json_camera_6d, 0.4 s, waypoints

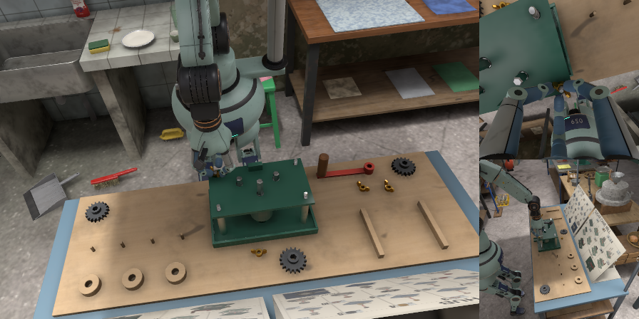R -56 23 866, 8 67 74, -75 -45 48, 19, tips 0 -17 146, 17 6 145, -14 8 145. Base. Camera 795, -8 -67 -74
{"arm": {"position": [-0.056, 0.023, 0.866], "rotation": [-0.653, 0.593, -0.471, -0.754, -0.445, 0.484], "gripper": 0.019, "thumb": [0.000, -0.017, 0.146], "index": [0.017, 0.006, 0.145], "middle": [-0.014, 0.008, 0.145]}, "base": [0.000, 0.000, 0.000]}

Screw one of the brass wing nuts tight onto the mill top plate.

{"arm": {"position": [-0.056, 0.010, 0.851], "rotation": [-0.639, 0.602, -0.480, -0.765, -0.434, 0.475], "gripper": 0.027, "thumb": [0.000, -0.023, 0.147], "index": [0.018, 0.011, 0.147], "middle": [-0.018, 0.011, 0.147]}, "base": [0.000, 0.000, 0.000]}
